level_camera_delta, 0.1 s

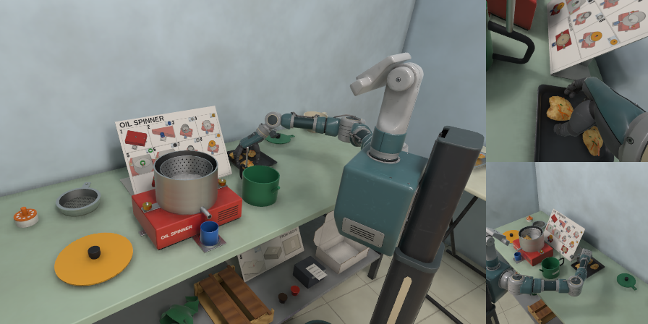R 58 678 1305, 0 100 0, -100 0 -10, 70, tips 14 4 125, 24 89 125, 7 89 126, -10 41 66, -22 39 59. Base. Camera 1488, 3 46 89, 100 -6 0

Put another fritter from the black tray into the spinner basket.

R501511499500500500501t500500500i500500500m500500500r500500499l500500500 B500500500
